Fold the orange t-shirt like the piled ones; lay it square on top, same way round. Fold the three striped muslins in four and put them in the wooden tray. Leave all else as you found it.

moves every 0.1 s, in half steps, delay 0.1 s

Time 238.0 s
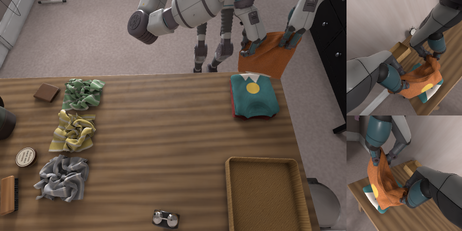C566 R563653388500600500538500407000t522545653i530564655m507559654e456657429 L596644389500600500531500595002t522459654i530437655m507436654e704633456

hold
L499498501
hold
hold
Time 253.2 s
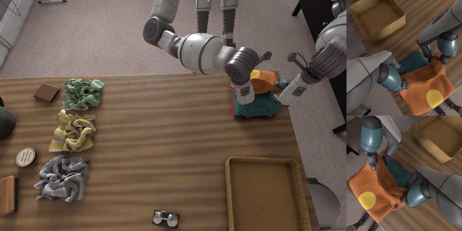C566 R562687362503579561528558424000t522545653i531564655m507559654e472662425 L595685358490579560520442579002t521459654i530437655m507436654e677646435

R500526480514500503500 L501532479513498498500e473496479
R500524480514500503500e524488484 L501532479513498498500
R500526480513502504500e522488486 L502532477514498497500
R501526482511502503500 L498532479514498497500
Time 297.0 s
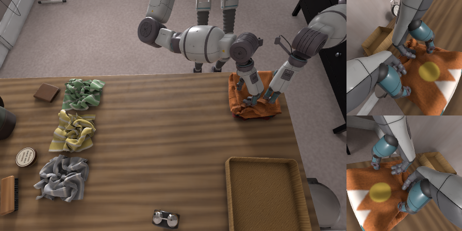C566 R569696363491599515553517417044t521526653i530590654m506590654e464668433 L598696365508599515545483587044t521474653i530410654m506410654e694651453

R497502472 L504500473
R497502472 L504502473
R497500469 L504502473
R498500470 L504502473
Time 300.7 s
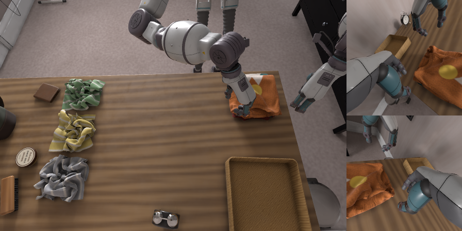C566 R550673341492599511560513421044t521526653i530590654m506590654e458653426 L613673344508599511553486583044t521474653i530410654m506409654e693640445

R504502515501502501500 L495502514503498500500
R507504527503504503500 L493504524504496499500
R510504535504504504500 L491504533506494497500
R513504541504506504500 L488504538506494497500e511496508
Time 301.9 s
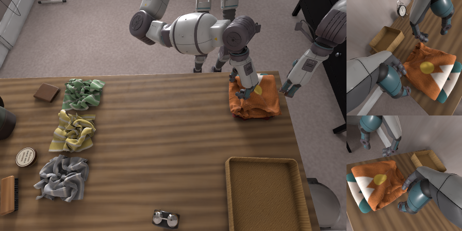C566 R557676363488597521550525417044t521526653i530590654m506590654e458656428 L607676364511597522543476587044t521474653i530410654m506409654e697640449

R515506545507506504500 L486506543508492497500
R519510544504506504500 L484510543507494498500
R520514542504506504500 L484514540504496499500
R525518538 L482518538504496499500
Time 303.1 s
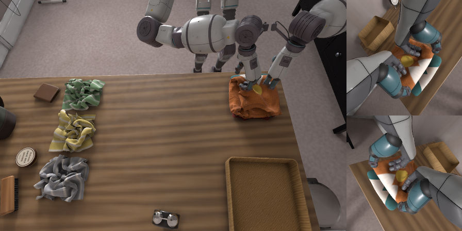C566 R567691381485595528544531416044t521526653i530590654m506590654e463666432 L598690382512595529536469588044t521474653i530410654m506409654e696647453

R500524503 L499522501
R500512500 L500512500
hold
L500502500
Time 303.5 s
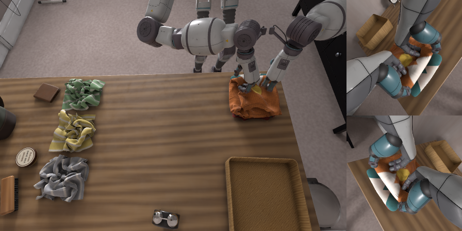C566 R567695381486595527544531416044t521526653i530590654m506590654e463668434 L598694383512595528536469588044t521474653i530410654m506409654e696649454

Ri499500500
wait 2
R500502503 L501500501
R499502504 L501500504
R497502509i500500501 L500502508
R497500511 L499502510m500501501
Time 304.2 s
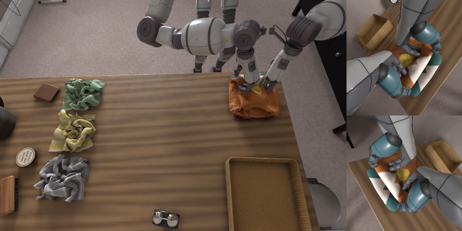C566 R567695382486595527544531416044t521526653i529590654m506591654e463668434 L598694383512595528536469588044t521474653i530410654m506409654e697649455

R497500514m500499500 L499500513
R497500514i501499500 L499500513i501500501m500501500
R499502516 L500502514
R499502516e492498500 L500502514
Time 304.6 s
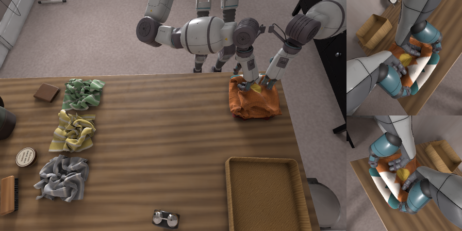C566 R567695384486595527544531416044t521526653i530590655m506590654e462669435 L598694385512595528536469588044t521474653i530409655m506410655e697649456

R497502514 L500500511
R497500511i500500499 L500500511m500499500
R499500510 L500500508i499501499
R499500507 L500502508
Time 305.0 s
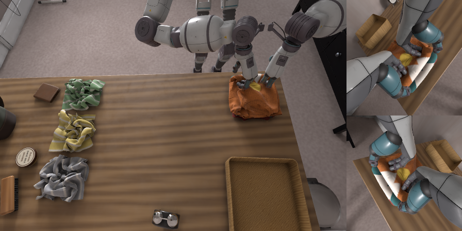C566 R566695387486595527544531416044t521526653i530590655m506590654e460669436 L598694387512595528536470588044t521474653i531409655m506410655e698650457

Rm501500501
hold
hold
hold
hold
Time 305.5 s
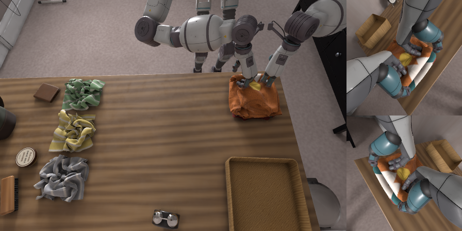C566 R566695388486595527544531416044t521526653i530590654m506590655e460669436 L598694388512595528536469588044t521474653i530410654m506409655e698650457

R500502503m500500499 L499502501
R499502504 L499502504
R497500506m499500499 L499502507m500501499
R494500506i499500501 L500500511
R493500507 L499500513i501500500
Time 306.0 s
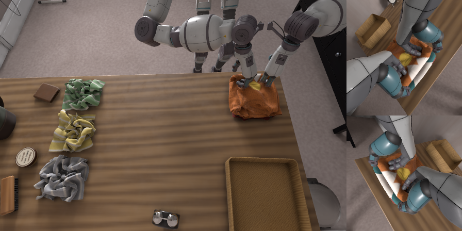C566 R566695388486595527544531416044t521526653i530590654m506590654e460669436 L598694389512595528536469588044t521474653i530410654m506410654e699650457

R492500509 L497502514501500499500
R492500509i500499500 L497502511
R493502507m500500501 L497502511m500499501
R494502506 L500500508
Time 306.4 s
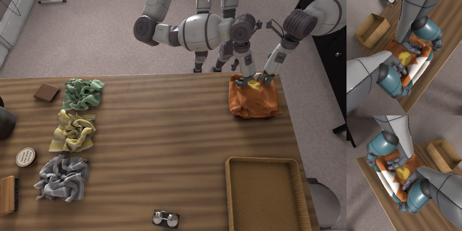C566 R565695390486595527544531416044t521526653i529591655m505590654e458669437 L597695392512595529536469588044t521474653i530410654m506410654e699650458

R496500504 L499502507
L500500503e503494500
Ri501499499 Li499500500e501494499
R500502500m501500500
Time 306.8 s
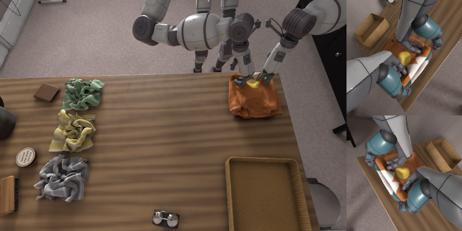C566 R564695390486595527544531416044t521526653i529591655m505590655e457669438 L597695393512595529536469588045t521474653i530410654m506409655e699650458

hold
Ri500499500
Rm500500499 Lm500501500
R500496500 L501498501i500500501
R499488501 L501490501
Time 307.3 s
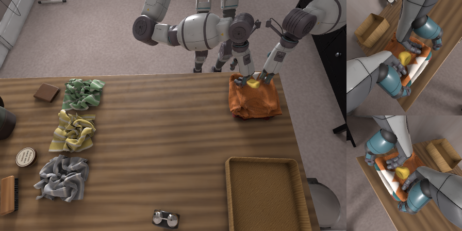C566 R564695390486595527544531416044t521526653i530590654m506590655e457669438 L597694393512595529536469588044t521474653i529410654m506409655e699649458

R497474500 L501480501
R497464500i499500500 L503468500
R493454496 L504460499499500501500i500500499
R486452492499500499500i500501500 L507456493
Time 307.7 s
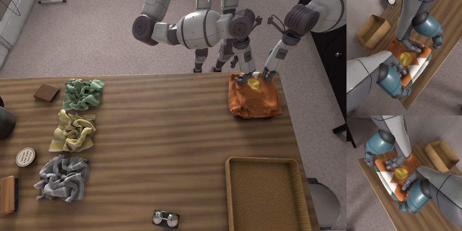C566 R563689391486595527544531416043t521526653i530589654m506590654e457668437 L598690393512595529536469588044t521474653i529410655m506410655e700648458

R477452483496498496500 L510456487496500501500
R470460476493496496500 L514458480494502503500
R464466471491496494500 L517464474490504504500
R461470468491496494500 L521468470490504504500
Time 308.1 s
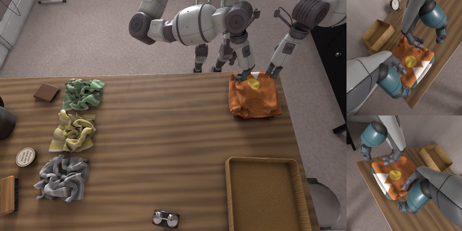C566 R559681387487596524546527416044t521526653i530590654m506590654e454664435 L600681390511596525538472588044t521474653i529409654m506410655e701645457

R461474468491496494500 L522470469489504506500
R461474468489496495500 L521470467489504506500
R461474468489496495500 L521472467489504506500e516482510
R461472468490496493500 L519472469489506506500e514480508
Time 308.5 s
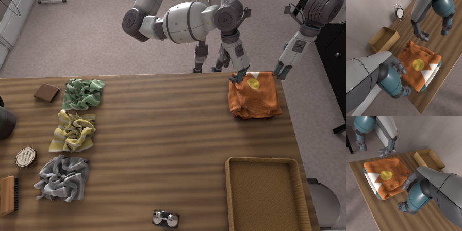C566 R551675380491598516550519415044t521526653i530590654m506590654e447661438 L604675383508598518541481589044t521474653i529409654m506410655e704642460

R463474469491496494500 L521474470490506504500
R464478471491496494500 L519476471490504504500
R470482476493496496500 L515480476492502503500
R476486482494498497500 L512484481493502504500
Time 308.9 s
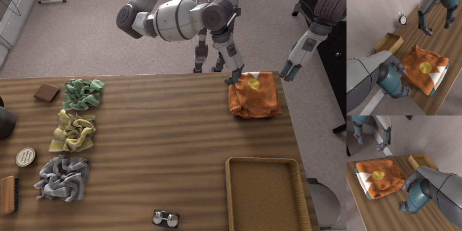C566 R544670374494599510553512416044t521526653i530590654m506590654e441658441 L608670377505599511544488589044t521474653i529409654m506410655e707639461

R486490489496498499500 L508488489496502501500
hold
hold
R500500500
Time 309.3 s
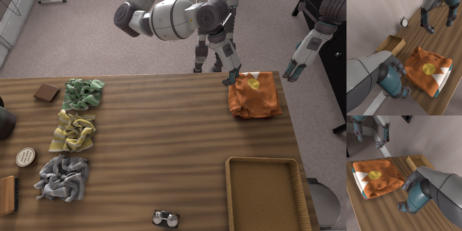C566 R541668372495600508554509416044t521526653i530590654m506590654e438657442 L609668375504600508545491589044t521474653i529409654m506410655e708638462

hold
R501500499
R507504498501502501500
R515508496504502501500
R524512493506502503500
R531516488507502504500
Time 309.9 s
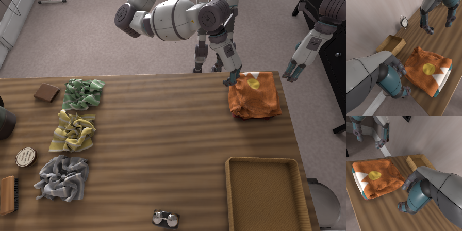C566 R543669372495599509553510416044t521526653i530590654m506590654e439657441 L609668375504600508545491589044t521474653i529409654m506410655e708638462

R537518488509504506500e538500470
R541520487509506506500
R544522487509504506500
R544524487509504506500
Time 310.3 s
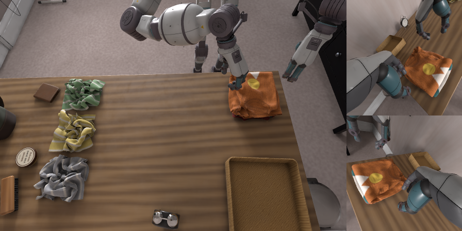C566 R549672369492599515550517415044t521526653i530590654m506590654e447657435 L609668375504600508545491589044t521474653i529409654m506410655e708638462

R542522485509504506500
R541522487509506506500
R541524487509504506500
R538528487509504506500
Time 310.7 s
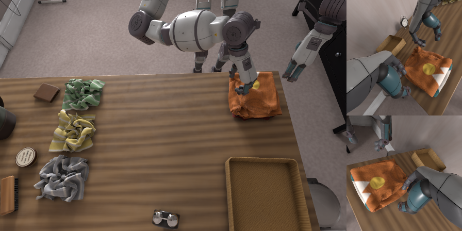C566 R558677367489597522547524415044t521526653i530590654m506590654e457658430 L609668375504600508545491589044t521474653i529409654m506410655e708638462

R534532488507502504500
R527538493506502503500
R518542495501502501500
R513544498
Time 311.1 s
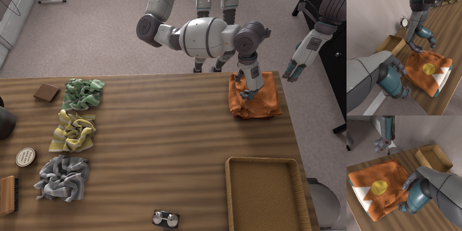C566 R565683365486595528545531416044t521526653i530590654m506590654e466660426 L609668375504600508545491589044t521474653i529409654m506410655e708638462

R508544500
R508540500
R506532500
R504522499
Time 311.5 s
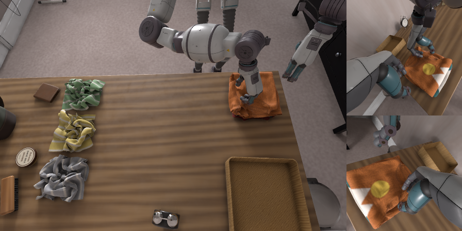C566 R566692365486595528544531416044t521526653i530590654m506590654e467664428 L609668375504600508545491589044t521474653i529409654m506410655e708638462

hold
R500504500
Rm500500501
hold
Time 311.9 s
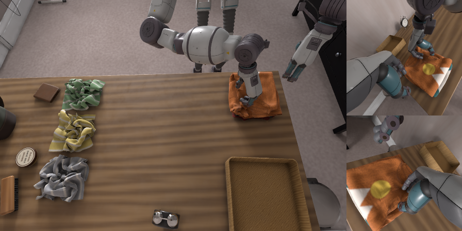C566 R567695364486595527544531416044t521526653i530590654m506590654e468665429 L609668375504600508545491589044t521474653i529409654m506410655e708638462

Rm499500501
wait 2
R499502496m500501500
R498502493
R498502490
R497502489
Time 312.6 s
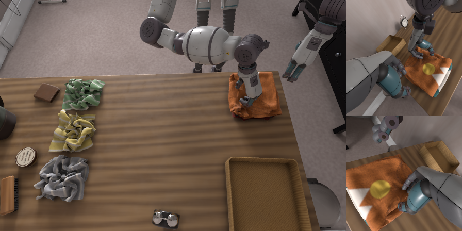C566 R567695364486595527544531416044t521526653i530590654m505590655e468665429 L609668375504600508545491589044t521474653i529409654m506410655e708638462

R497502489m500501499
R496500487e497490494
R497500489
R496500487
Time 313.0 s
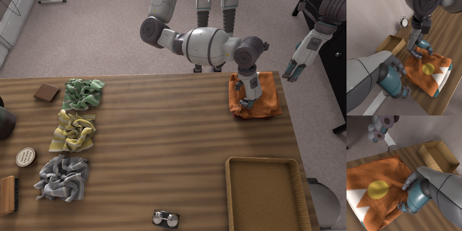C566 R566695362486595527544531416044t521526653i530590654m506590654e468664428 L609668375504600508545491589044t521474653i529409654m506410655e708638462

R497504492
R497502492m500500501
hold
R500500497i500501501
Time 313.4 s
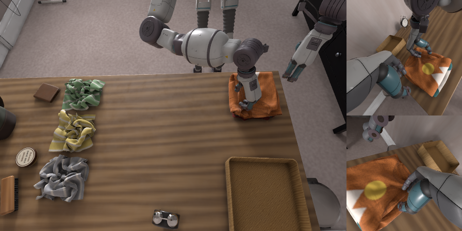C566 R566695360486595527544531416044t521526653i530590654m506591654e468663428 L609668375504600508545491589044t521474653i529409654m506410655e708638462

R500500497501500501500
Rm501501500
hold
Ri499501500
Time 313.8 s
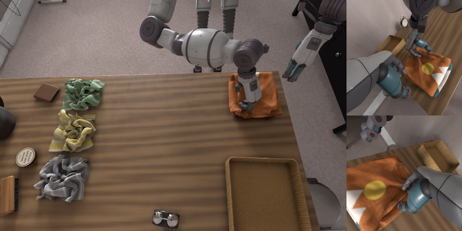C566 R566695359486595528544531416044t521526653i530590655m506590654e468663427 L609668375504600508545491589044t521474653i529409654m506410655e708638462

hold
hold
R500494500m499501501
R499484501
R497470500499500499500i501501499
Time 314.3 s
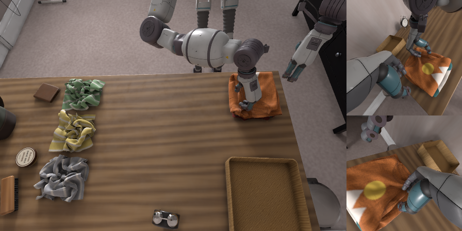C566 R566695359486595528544531416044t521526653i529590655m506591655e468663427 L609668375504600508545491589044t521474653i529409654m506410655e708638462

R496460499i501500499
R489454497499498499500m500499499
R479454496496498499500
R466460495494498497500
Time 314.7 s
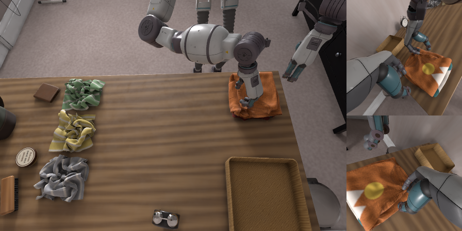C566 R564687359486595527545530416044t521526653i530591654m506590655e467660426 L609668375504600508545491589044t521474653i529409654m506410655e708638462

R457468492494498497500 L499500499
R450474491494498497500
R450478491493496496500
R450480491493496496500
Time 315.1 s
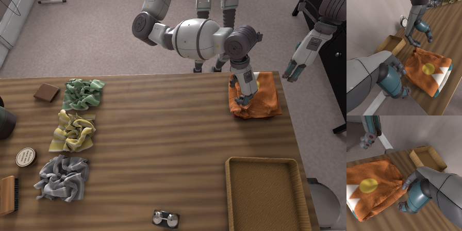C566 R557681358488597522546526415044t521526653i530590654m506590654e460658428 L609668375504600508545491589044t521474653i529409654m506410655e708638462

R449480489494496494500
R450478491494496494500
R449480489493498496500e454486519
R450478491493498496500
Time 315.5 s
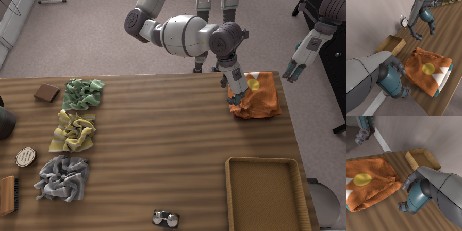C566 R547677355490598517549520415044t521526653i530590654m506590654e452656432 L609668375504600508545491589044t521474653i529409654m506410655e708638462

R450478491493496496500
R450478491493496496500
R450480491493496496500
R453482491494498497500
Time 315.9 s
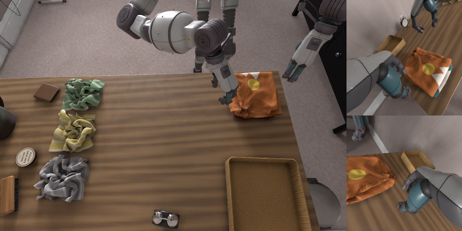C566 R536672353493599511552513416044t521526653i530590654m506590654e443654436 L609668375504600508545491589044t521474653i529409654m506410655e708638462

R457482489494498497500
R469486492
R476490496497498497500
hold
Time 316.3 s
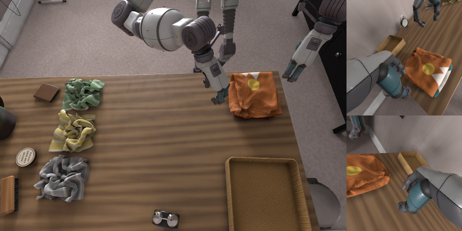C566 R528669351495600508553510416044t521526653i530590654m506590654e437652440 L609668375504600508545491589044t521474653i529409654m506410655e708638462

R496498499
hold
hold
hold
B500499500
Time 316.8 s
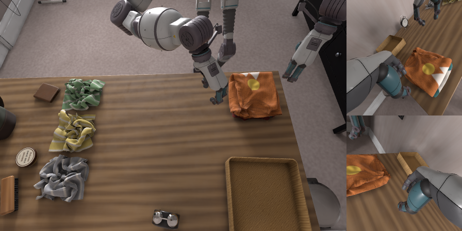C566 R527668351496600507554509416044t521526653i530590654m506590654e436652441 L609668375504600508545491589044t521474653i529409654m506410655e708638462

B501497500
B502494500
B503491499
B505487499
